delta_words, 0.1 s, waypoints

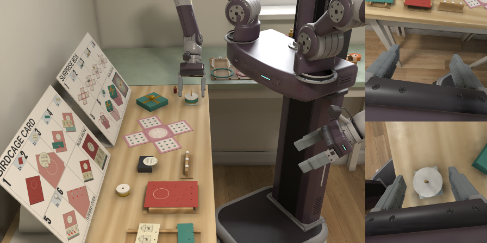R 14 753 1443, -5 81 -59, -100 0 9, 80. L 304 659 886, -81 57 8, 12 4 99, 94. Base. Camera 1592, -2 52 85, 100 3 0

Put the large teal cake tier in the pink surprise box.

R left 2 down 8 near 3 tipnear 1 L right 0
